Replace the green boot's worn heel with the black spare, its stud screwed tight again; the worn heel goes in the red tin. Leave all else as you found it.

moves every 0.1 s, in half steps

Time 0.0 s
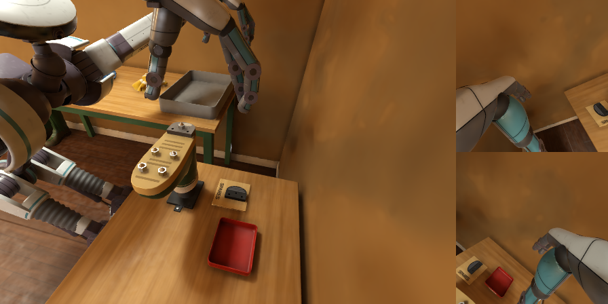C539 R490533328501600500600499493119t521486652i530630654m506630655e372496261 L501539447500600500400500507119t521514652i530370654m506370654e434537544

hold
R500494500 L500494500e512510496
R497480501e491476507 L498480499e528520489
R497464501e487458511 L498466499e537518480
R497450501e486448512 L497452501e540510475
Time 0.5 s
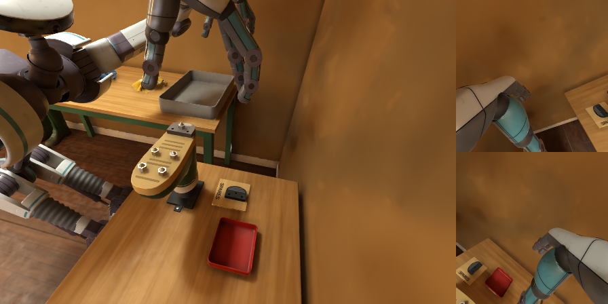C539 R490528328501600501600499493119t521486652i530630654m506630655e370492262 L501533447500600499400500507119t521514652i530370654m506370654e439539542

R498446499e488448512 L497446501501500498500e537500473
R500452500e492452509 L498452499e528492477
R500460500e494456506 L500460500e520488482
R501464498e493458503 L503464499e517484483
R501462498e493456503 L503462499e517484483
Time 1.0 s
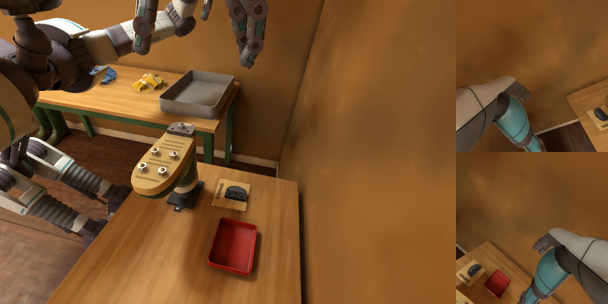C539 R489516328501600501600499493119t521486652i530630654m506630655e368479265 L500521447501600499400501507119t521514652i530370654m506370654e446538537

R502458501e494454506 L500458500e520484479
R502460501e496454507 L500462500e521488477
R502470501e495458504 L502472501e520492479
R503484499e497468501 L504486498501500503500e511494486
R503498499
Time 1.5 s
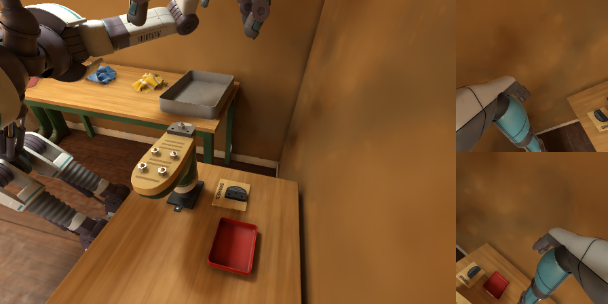C539 R490508328501600500600499493119t521486652i530630654m506630655e368468266 L501514447500600499400500507119t521514652i530370654m506370654e450535532

L503502499
hold
R500496500
hold
hold
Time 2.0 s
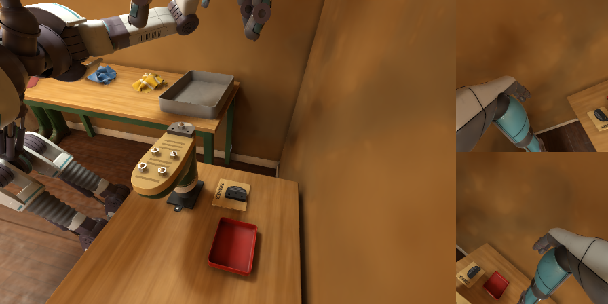C539 R490508328501600501600499493119t521486652i530630654m506630655e368468266 L501514447499600500400499507119t521514652i530370654m506370654e450535532

Li501500500
Li502500500m502500500
Li503500500m503500500
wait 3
Li501500500
hold
R498502499500498500500t500503501i500497501m500497500 L498502496500502500500t500497501i501506501m500503500
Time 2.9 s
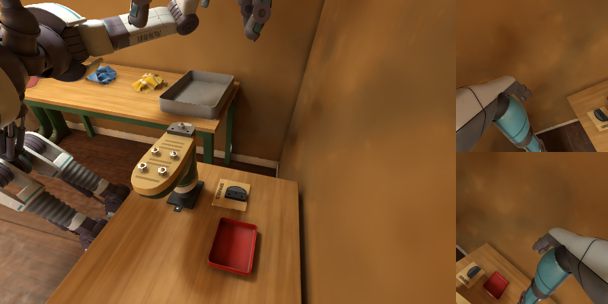C539 R490508328501600501600499493119t521486652i530630654m506630655e368468266 L501514447499600500400499507119t521514652i533371654m509370654e450535532

R493508496500494500500t500506501i500493501m500493500 L494508487500506500500t500494501i500510501m500507500e494496506
R485518491500486500500t500510501i500490501m500490500 L485520470500514500500t500490501i500512500m500510500e488490512
R476528486500476500500t500511501i500490500m500489500 L475532452500524500500t500489501i500511500m500511500e483488517
R469536481500470500500t500511500i500491500m500489500 L467540434500532500500t500489500i500510500m500511500e478478522
R463548476502466501500t500511500i500490500m500489500 L464550427500536500500t500490500i500510500m500511500e486486512
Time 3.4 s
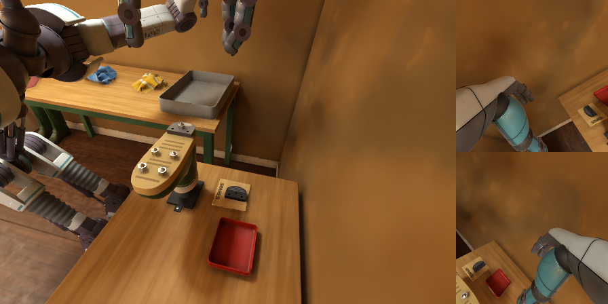C539 R485514325501600500600499509097t522500654i530616655m506617654e365477258 L496521438499600501403499523095t522500654i534387655m509383654e447532535

R463544476502464501500t500510500i500490500m500489500 L464550425498538499500t500489500i500511500m500511500e500504500
R463548476501462503500t500510500m500496500 L465556423497538501500t500489500i500511500m500511500
R466544479499462502500t500499500i500501500 L465554423497538501500t500489500i500511500m500511500
R466546479500464500500t500501500i500500499m500498500 L464554425497538501500t500490500i500511500m500511500
R464546478502464501500t500509500i500493500m500495500 L462554424499540502500t500491500i500511500m500511500
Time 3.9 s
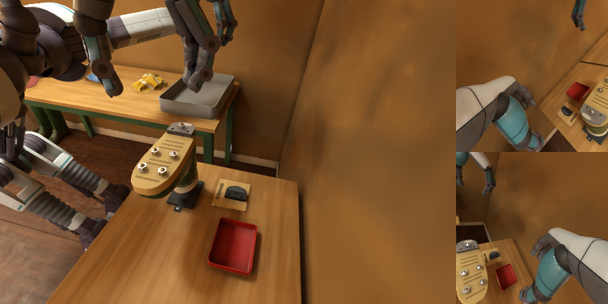C539 R476526319501600500591499542080t521508654i530609655m506609654e361498244 L486534418500600501416500555062t522484653i534404655m509400655e451537531

R463546476501464503500t501527498i500481499m500490499 L463552422499538502500t500491500i500511500m500511500
R463546476501462503500t500499500i500500501m500499500 L463552422499538502500t500491500i500505500m500511500e529534466
R463548476501462503500i500506500m500503500 L464554425499538502500t500490500i500504500m500505500e534544455
R464546478501464503500 L465554426499538502500t500497500m500504500e536552452
R464546478501464503500 L466554428497538501500t500496500
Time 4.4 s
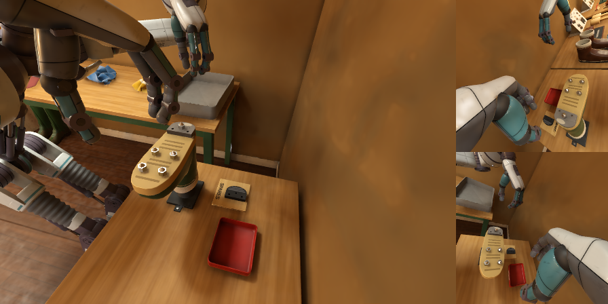C539 R466539313501600500572499570074t521512654i530605655m506606654e358518236 L476548397500600501440499580037t522472654i534414655m509413655e460547520

R464546478499462502500 L469554435500538500500t500497499i500502499m500503499
R462546477499462502500 L471556443500538500500t500489498i499505499m500506499
R462546477501464503500 L479556457499538502500t500499500i500501500m500501500
R464546478501464503500 L488556474499534502500i500498501m500498501
R466544479499464502500 L494548487499528502500
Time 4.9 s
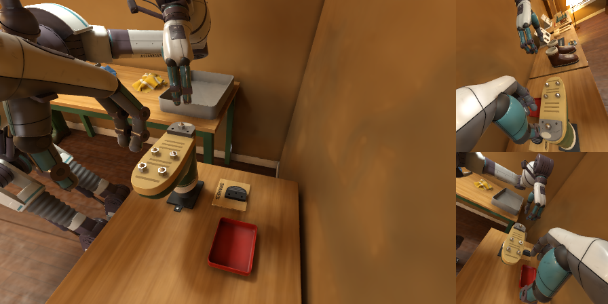C539 R457550308501600501547499588076t521510654i530606655m506606654e355534232 L470561385500600501468499595028t522466653i533418654m509417654e465559511

R467540480499466502500 L498534496499518502500
R473532484500474504500 L500518500500532500500
R481522489500482504500 L500506500500562500500
R492512493499490502500 L500502500499588502500
R498506496 L503502499501600503500
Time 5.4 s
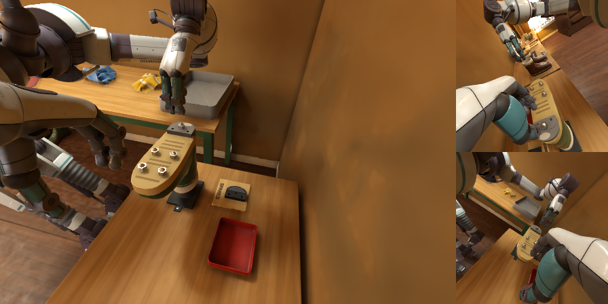C539 R450558304501600500524499597076t521510654i530606655m506606654e354542231 L469567384501600500516500599034t522469653i533415655m509415655e466568507

L503500499502606501500e530500427
L501500498503606502500
L498498499504606500500e533484406
L499500497504606500500e530442422
L501498498503606499500e525386447
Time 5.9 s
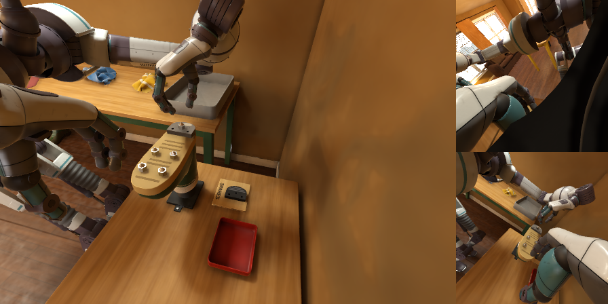C539 R450559303500600500524500597076t521510654i530606655m506606654e354541231 L469568384500600499590500543034t522469653i533415655m509414655e473565487

L500496500503606499500e518360450
L499496502504602500500e509362450
L500496500504590500500e501370447
Re497500501 L500498500504580498500e492372455
L500498500504578498500e479356462
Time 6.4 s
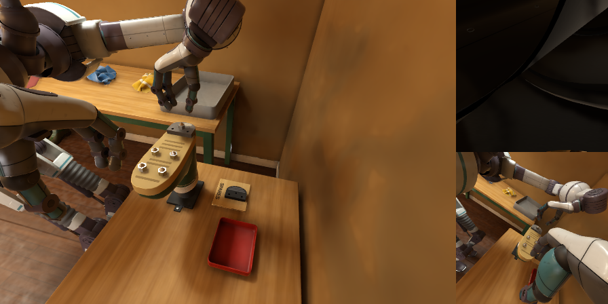C539 R450559303500600500524500597076t521510654i530606655m506606654e353541231 L469568383499600499591500458034t522469653i533415655m509414655e475531475

L499496502504578498500e467348457
L500494500501576498500e460358457
L499496502501552498500e471410471
hold
hold
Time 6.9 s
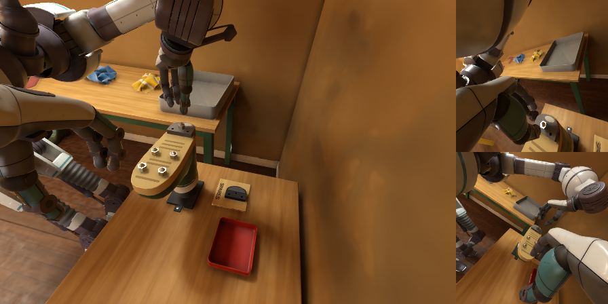C539 R449559303500600500524500597076t521510654i530606655m506606654e353541231 L469567383500600500558500419034t522469653i533415655m509414655e468505467

L503502502
hold
hold
hold
R498500499 L498500499
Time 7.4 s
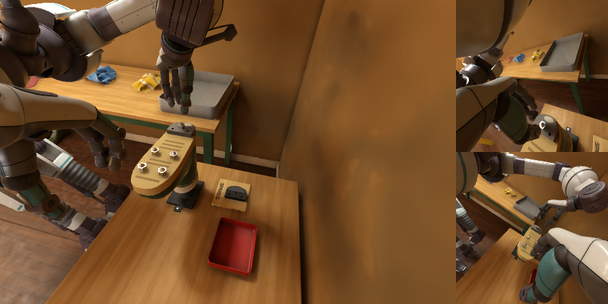C539 R450559303500600500524500597076t521510654i530606655m506606654e353541231 L469567384500600500559500419034t522469653i533415655m509414655e468505467

hold
hold
L500512500
L498526499
L500542500e508520498
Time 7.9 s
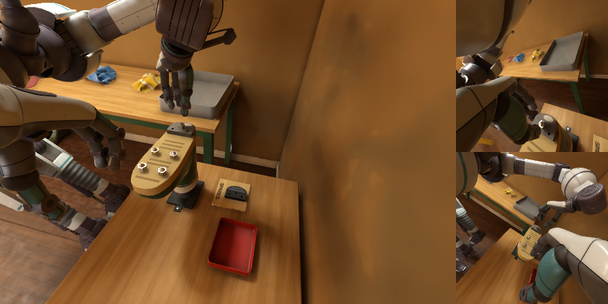C539 R450559303500600500524500597076t521510654i530606655m506606654e353541231 L469570383500600500559500419034t522469653i533415655m509414655e469506467

L502550501e508520498
L500548500e508522498
L500538500e507518497
L500528500
L500520500
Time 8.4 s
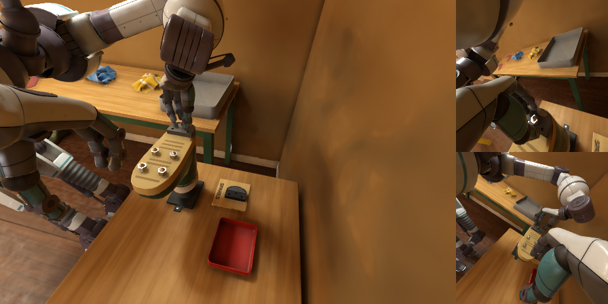C539 R450559303500600500524500597076t521510654i530606655m506606654e353541231 L469581383500600500559500419034t522469653i533415655m509414655e471511467

L500512500
L500504500
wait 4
L502500501
hold
hold
hold
L500502500
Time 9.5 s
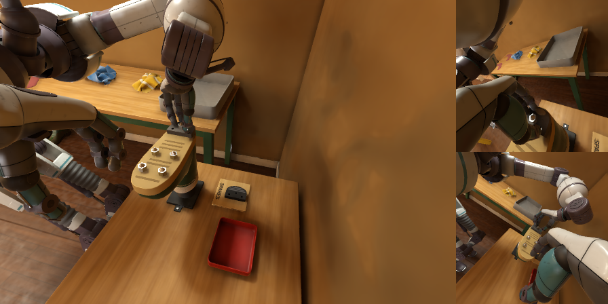C539 R450559303500600500524500597076t521510654i530606655m506606654e353541231 L469583384500600500559500419034t522469653i533415655m509414655e471512467

L500504500
L500504500
L500504500
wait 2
Lt500498500i500502500m500502500
Lt500494500i500506500m500506500
hold
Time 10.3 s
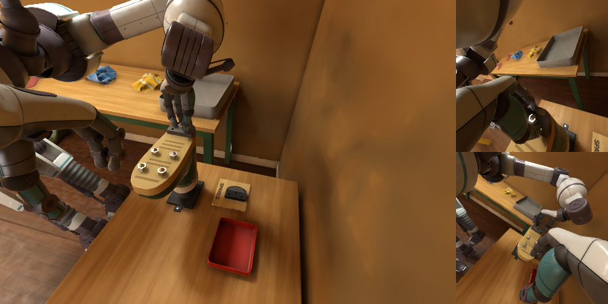C539 R450559303500600500524500597076t521510654i530606655m506606654e353541231 L469583384500600500559500419029t522467653i534417655m509418655e471513467

Li500507500m500506500
Lt500495500i500508499m500506500
R501500498 Li500508499m500506500
Lt500496500i500508499m500506500
Lt500495500i500507500m500506500
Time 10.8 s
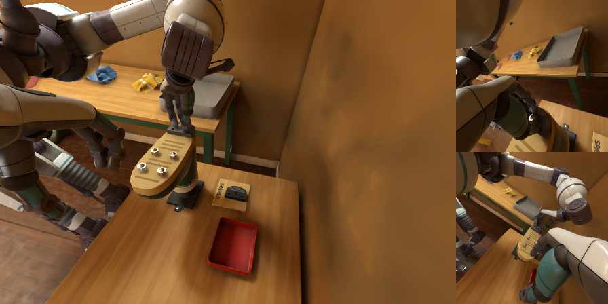C539 R450559303500600500524500597076t521510654i530606655m506606654e353541231 L469583384500600500559500419015t522461653i534424655m509426655e472513467

Li500506500m500501500
Lt499500500i500506500
Li499507499
Lt500495499i499503499m500504499
Lt501487497i498505498m500506498
Lt502481494i498507497m500509496
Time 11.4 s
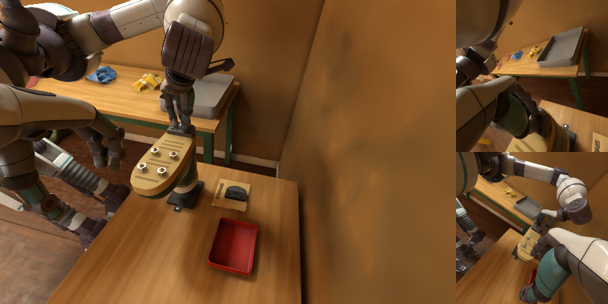C539 R450559303500600500524500597076t521510654i530606655m506606654e353541231 L469583384500600500559500419010t522459654i534430655m509427655e471513467

L501504498500498500500t502480493i498509496m500509495e498494499
L500504500500484500500m499510496e488468500
L499504502500462500500i498510496e486464508
L499504502498432499500t501482494m499510496e490480529
L499504502497408501500
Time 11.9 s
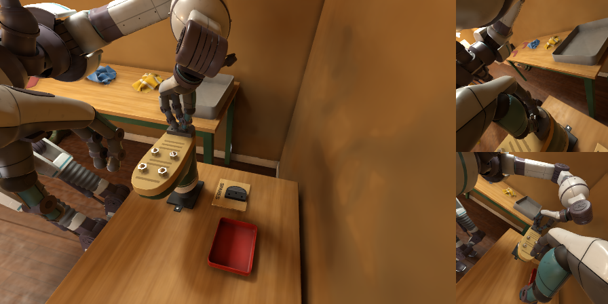C539 R450559303500600500524500597076t521510654i530606655m506606654e353541231 L469583384501600500583499445006t520457653i534431654m508429654e469507469

L499504502497396501500
L499504502499394502500e487512588
L500504500499394502500t505482494i498508497e485524598
L498504499497394501500e483540611
L500506500497392501500e471522611
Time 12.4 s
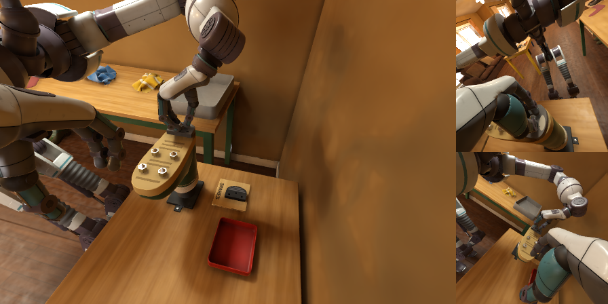C539 R450559303500600500524500597076t521510654i530606655m506606654e353542231 L469583384501600502593498537006t520457653i534432654m508429654e466512491

L500506500495392501500e454488603
L498504499496394500500e443460592
L498504499496396500500e435440578
L499504497496406500500
L499504497496416500500e436412525
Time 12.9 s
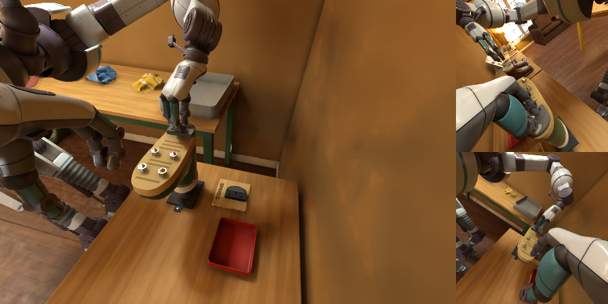C539 R449558303500600500524500597076t521510654i530606655m506606654e353541231 L469583384500600501528499596006t520457653i534432654m508429654e452499511

L498504499496428500500
L499504497498442499500t506481495e448416490
L499504497498454499500e459434483
L501506498498460499500e463438476
L501506498498462499500e465442472
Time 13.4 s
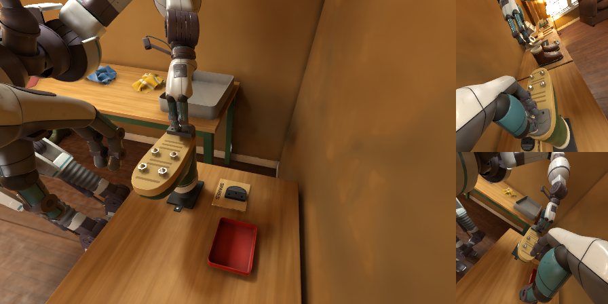C539 R450559303500600500524500597076t521510654i530606655m506606654e353541231 L469583384500600501485499599006t519457653i534432654m508429654e439479508

L500506500498462499500e475460480
L501506498498460499500t508481494i497509497e488482493
L501506498498458499500e497494498
L501506498498458499500e500498496
L501506498500458500500e507504497
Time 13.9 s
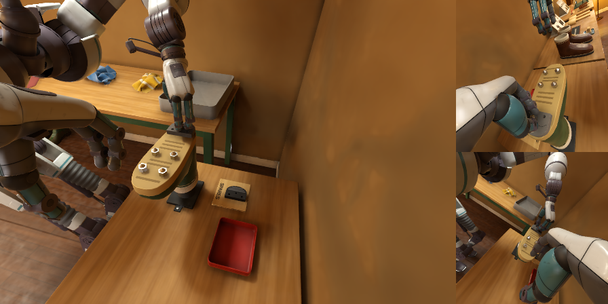C539 R450559303500600500524500597076t521510654i530606655m506606654e353541231 L469583384500600500448499585006t521457653i534431655m508429654e436474506

L501504498500458500500e516518500
L502504497498450499500e530536504
L501504498499434497500e549554497
L503504499499422497500e562560479
L504504498498412499500
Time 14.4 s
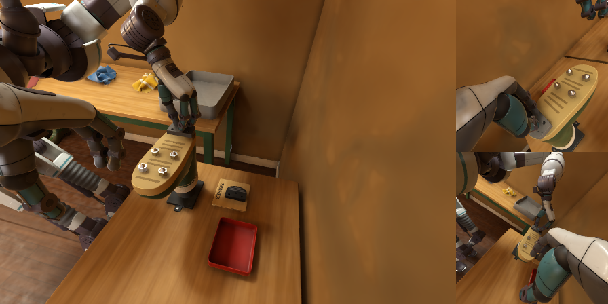C539 R450558303500600500524500597076t521510654i530606655m506606654e353541231 L469583384499600500410499544006t523457653i534430655m508430654e445484505

L502504497499404497500e549506410
L502504497501398498500t504481494i498511496m500506498e569542404
L503504499503394499500e575560398
L504506500503394499500
L503504499503394499500e524494382
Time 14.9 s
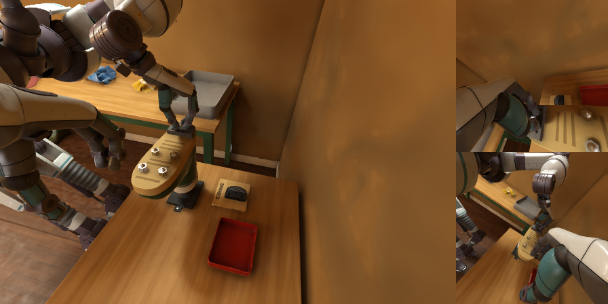C539 R450559303500600500524500597076t521510654i530606655m506606654e353541231 L469583384500600498411499454006t523457654i535431655m508431654e459491482

L501504498503394499500t501481494i497508497m500507497e504472388
L501504498504396500500
L503504499504414500500e503492432
L503504502502438501500
L501504503502454501500e488480465
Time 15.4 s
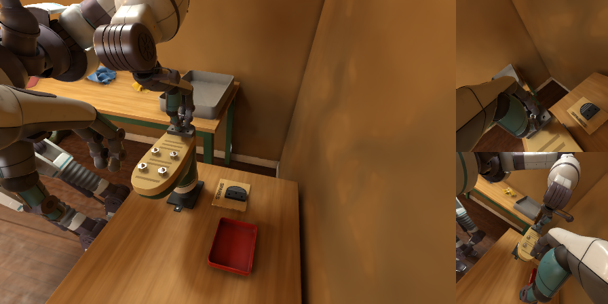C539 R450559303500600500524500597076t521510654i530606655m506606654e353541231 L469583384500600499467499406006t521457653i534431655m508430655e460488463

L499504502502458501500e451426445
L500504500502458501500e419390421
L500502500500470500500e434418439
hold
L502504504500498500500
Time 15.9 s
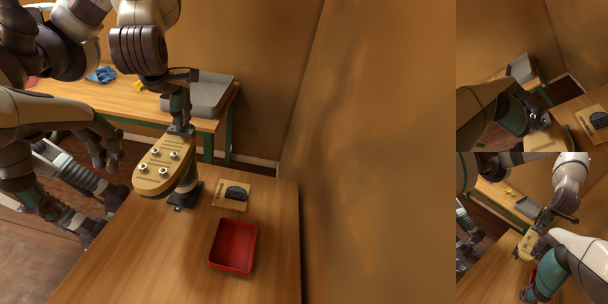C539 R449559303500600500524500597076t521510654i530606655m506606654e353541231 L469583383500600500491500400006t521456653i534430655m508429655e447471450

hold
hold
L500500500t503485495i498508497m500507496
L501498503t501494499i499504499m500503499
L501498503500502500500t500501500i499500500m500501500
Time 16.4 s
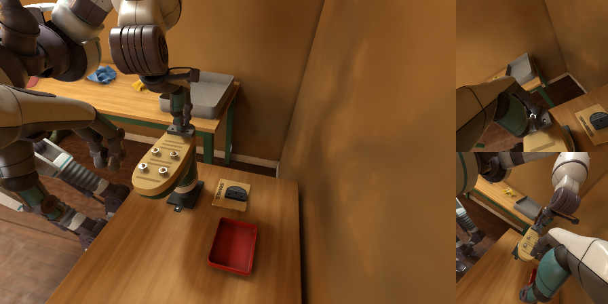C539 R450559303500600500524500597076t521510654i530606655m506606654e353541231 L469583384500600500491500400007t521458654i534430655m508429655e447471450

Li500499500m500499500
L500498500500504500500e504504505
L500498500500510500500t500500499i500499500m500498500e512514514
L500500500500526500500t500501500i500498500m500497500e527532533
L502500501500548500500t500505499i500493499m500493499e537544548
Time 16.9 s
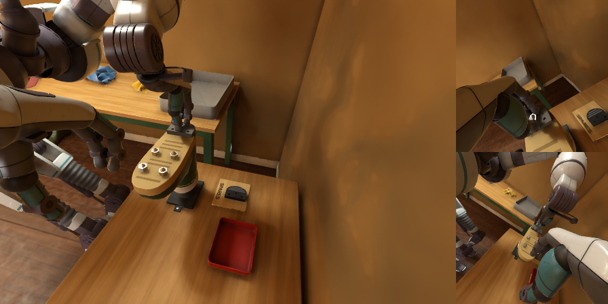C539 R450559303500600500524500597076t521510654i530606655m506606654e353541231 L469583384500600500476500403012t521460654i534427655m508426655e450474454

L502500501500574500500t500508500i500489499m500489499e540552566
L500500500500594500500t500508500i499489499m501488499e532548580
L499502502498602499500t500505500i499494500m501494500
L499500502498604499500m501499500e498516597
L497500501498606499500
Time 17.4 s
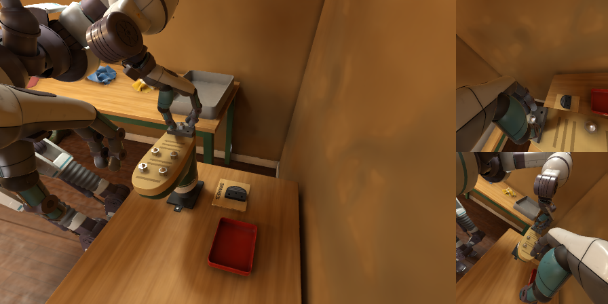C539 R450559303500600500524500597076t521510654i530606655m506606654e353542231 L469583384499600501410500456031t521468653i533416654m509416654e456484474

L497500501498606499500e487528618
L499502502498606499500
L501500503497604501500e479552632
L501502503497598501500
L501500503497594501500e477558608
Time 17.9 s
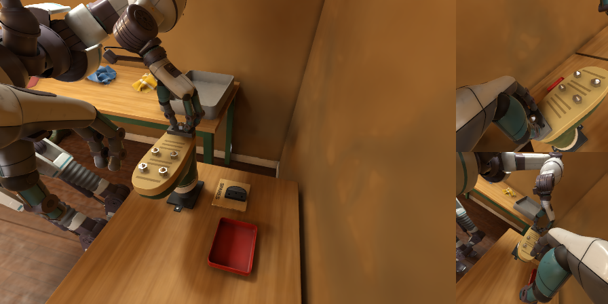C539 R450559303500600500524500597076t521510654i530606655m506606654e353542231 L469583384500600501408500538031t521468653i533416654m509416654e452494505

L500500500497584501500
L500500500496576502500
L500502500498570503500e489542549
L503502499498568503500
L503500499499566502500e509558528
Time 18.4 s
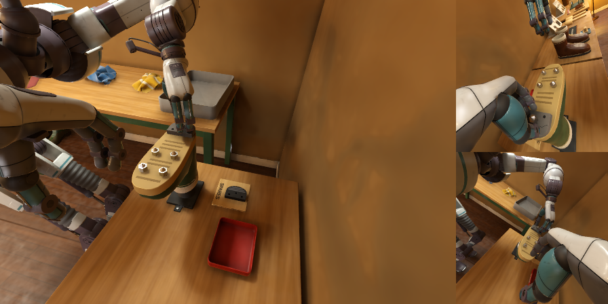C539 R450559303500600500524500597076t521510654i530606655m506606654e353542231 L469583384501600501459499591031t521468653i533416654m509416654e449506520

L503500499499564502500e522584522
L500502500498564503500
L500502500500568504500
L501500498501572503500
L501502498501576503500e538558464
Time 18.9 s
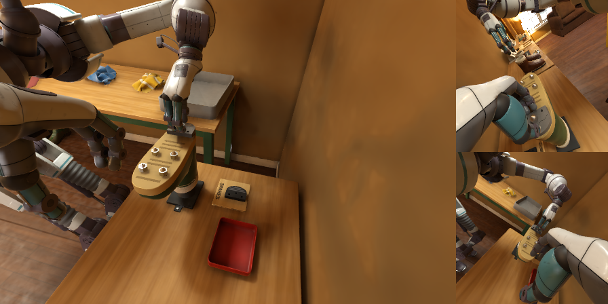C539 R450559303500600500524500597076t521510654i530606655m506606654e353541231 L469582384501600500514499599031t521468653i533416654m509416654e456525521

L501502498501584503500
L499500497502594504500e551550430
L499500497502602504500
L500500496502604504500e551528400
L500502496503606502500
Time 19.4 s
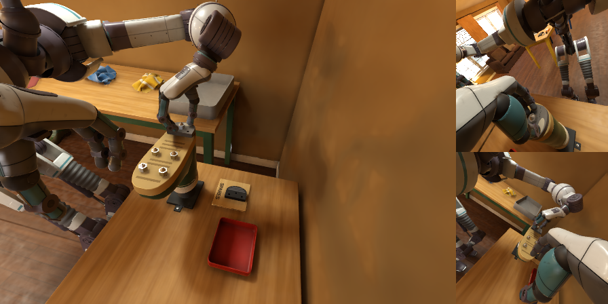C539 R450559303500600500524500597076t521510654i530606655m506606654e353541231 L469583384501600498589500546031t521468653i533416654m509416654e468538503

L499500495504606500500e539492388
L498500496504606500500e532482389
L499502497504606500500e523474399
Re502500501 L498502496504608500500e511428404
L498502496505608499500e492376412
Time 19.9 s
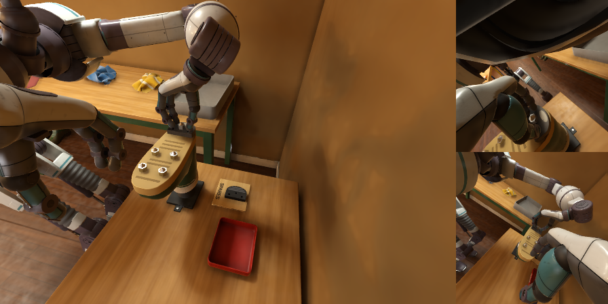C539 R450559303500600500524500597076t521510654i530606655m506606654e353541231 L469583384499600498588500452031t521468653i533416654m509416654e475532478

L499502497504606498500i501501500e475350417
L500502500504596498500t500499500e470374433
L500502500504558498500
hold
L503504502500502500500
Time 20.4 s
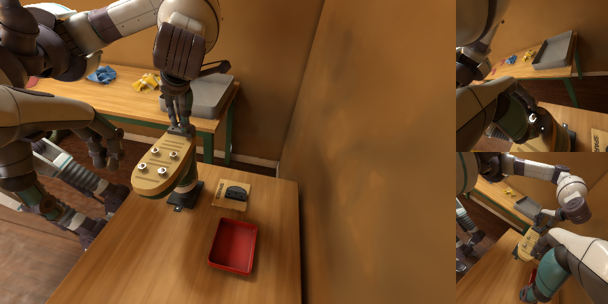C539 R449559303500600500524500597076t521510654i530606655m506606654e353541231 L469583384500600500550500413030t521467653i534417654m509416654e470509465

L502502501500500500500
L500502500i500500501
Lt501498500i500501500m500501500
Lt501496500i500505500m500504500
Lt501496500i500506500
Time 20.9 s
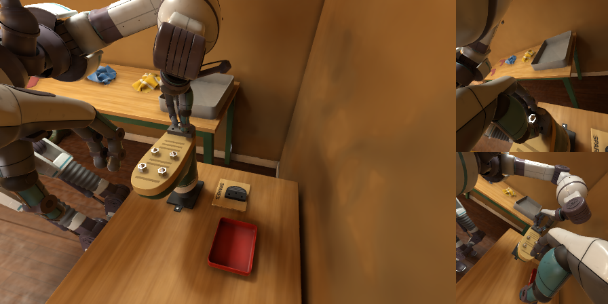C539 R449559303500600500524500597076t521510654i530606655m506606654e353541231 L469583384500600500550500413028t521466653i534418655m509418654e470509465

Lt501495500m500504501
Li500506500m500504501
Lt500495500i499506500m500504500
Lt500496500i499507500m500506500
Lt500501500i499508499m500506500
